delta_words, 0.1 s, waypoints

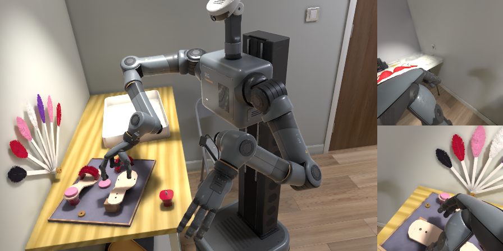R -322 698 876, -1 91 -41, -100 1 5, 74, tips 17 2 124, 28 92 125, 6 91 125, -13 40 67. L -38 595 566, -47 88 7, 29 8 95, 96, tips 17 13 122, 29 -106 123, 6 -107 125, -18 -107 121. Base. Camera 815, -4 50 87, 100 8 0

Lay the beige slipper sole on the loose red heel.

R down 3 near 1 tipaway 0 open 1t500499500i500499500m500500500r500500500 L right 1 near 1 tipleft 1i500500500m500500500 B500500500
